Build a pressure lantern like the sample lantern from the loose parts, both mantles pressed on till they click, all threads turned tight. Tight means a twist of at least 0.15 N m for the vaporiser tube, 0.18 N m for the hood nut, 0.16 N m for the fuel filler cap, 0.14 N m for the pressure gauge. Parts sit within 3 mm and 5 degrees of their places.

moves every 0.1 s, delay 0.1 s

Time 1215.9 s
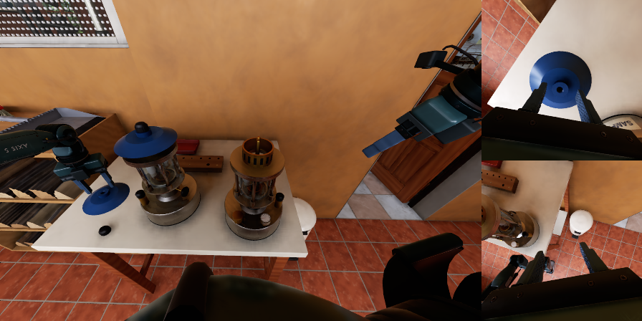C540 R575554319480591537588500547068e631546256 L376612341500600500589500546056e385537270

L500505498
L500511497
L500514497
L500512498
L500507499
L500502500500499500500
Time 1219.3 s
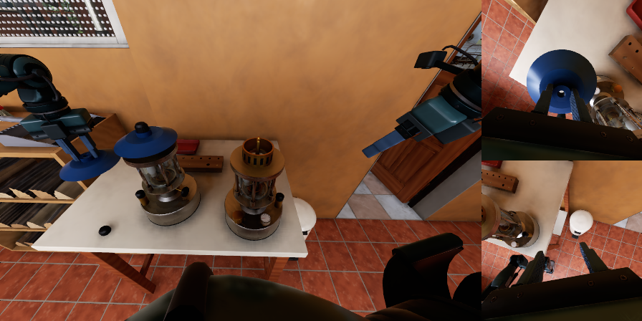C540 R575554319480591537588500547068e631546256 L392568336500600500593500537033e386514262

L520448497499504500500
L521449496500504499500
L525452495500504500500e516477501
L531455495500504500500e519477501
L539462493500504500500
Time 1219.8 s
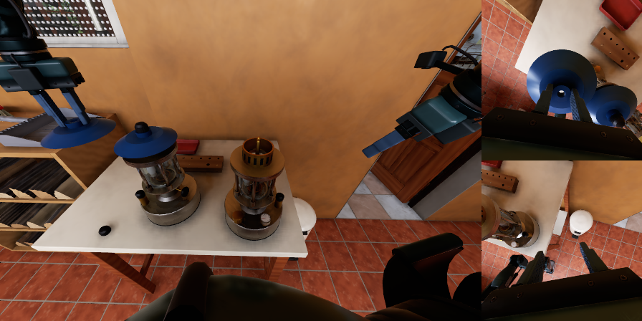C540 R575554319481591537588500547068e631546256 L404541334500600500596500530033e394502263

L545471492500505500500
L549482491500505500500
L552491490500504499500
L554498490500504499500
L555501490500504499500e517490505
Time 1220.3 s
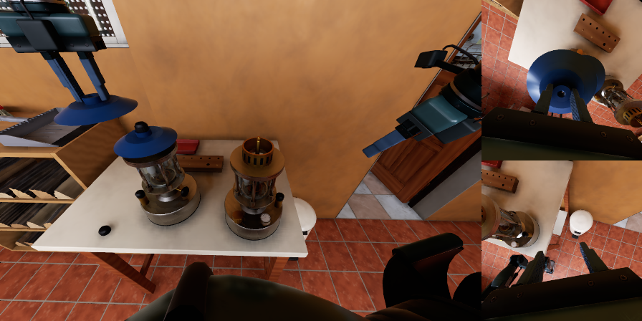C540 R575554319480591537588500547068e631546256 L430530329500600500598500522033e402496264

L555505490500504500500
L554507489500503500500
L554509489500504499500
L553511490500504499500
L551514490499504500500
